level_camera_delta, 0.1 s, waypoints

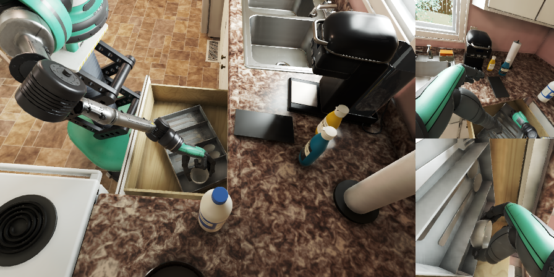R 24 788 323, 23 68 -69, 95 1 32, 54, tips 16 13 124, 24 81 125, 6 82 125, -10 42 56, -22 42 51. L -12 337 723, 2 62 -79, -99 10 5, 96, tips 15 12 123, 21 -106 124, 4 -106 125, -13 -107 122, -28 -104 102. Camera 1468, 6 85 52, 100 -7 0

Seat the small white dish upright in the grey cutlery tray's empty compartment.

R500504500500500500486t501517498i499491499m500490498r500500500l501499501 L500500500
